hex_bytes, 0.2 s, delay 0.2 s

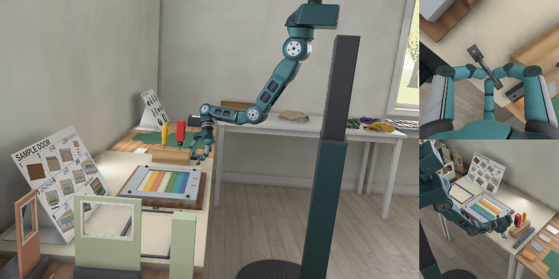R -14 530 1736, -20 98 3, -35 -10 93, 12, tips 0 -14 135, 13 8 136, -11 6 135. Base. Camera 1379, 2 24 97, 100 -7 0

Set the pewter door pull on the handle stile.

91D59C7B186175F7FEFFF800800800800800800800800800800800800
